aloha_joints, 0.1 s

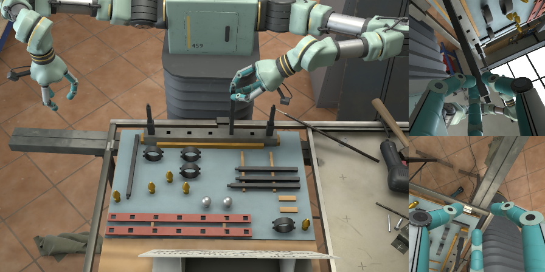R joints 141 72 -120 109 -117 130 -5, 376 -424 246, 0 0 -100, -99 10 0, 46, tips 0 -31 147, 27 16 147, -26 15 147. L joints 110 63 -96 140 -73 44 64, 330 74 244, 5 -81 -59, 100 8 -3, 5, tips 0 16 146, 7 -6 143, -2 -6 145. Torso joints 386. Base. Camera 1276 20 1186, -64 -2 -77, -4 100 0
[1.919, 1.102, -1.678, 2.444, -1.279, 0.764, 1.120, 0.04, 0.000, 0.016, 0.146, 0.007, -0.006, 0.143, -0.002, -0.006, 0.145, 2.469, 1.256, -2.096, 1.905, -2.035, 2.266, -0.095, 0.32, 0.000, -0.031, 0.147, 0.027, 0.016, 0.147, -0.026, 0.015, 0.147, 0.386, 0.000, 0.000, 0.000]

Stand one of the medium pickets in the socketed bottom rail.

[1.885, 1.121, -1.691, 2.452, -1.289, 0.744, 1.095, 0.16, 0.000, -0.010, 0.129, -0.018, 0.010, 0.122, 0.024, 0.014, 0.118, 2.469, 1.256, -2.096, 1.905, -2.035, 2.266, -0.095, 0.32, 0.000, -0.032, 0.147, 0.026, 0.016, 0.147, -0.026, 0.016, 0.147, 0.386, 0.000, 0.000, 0.000]
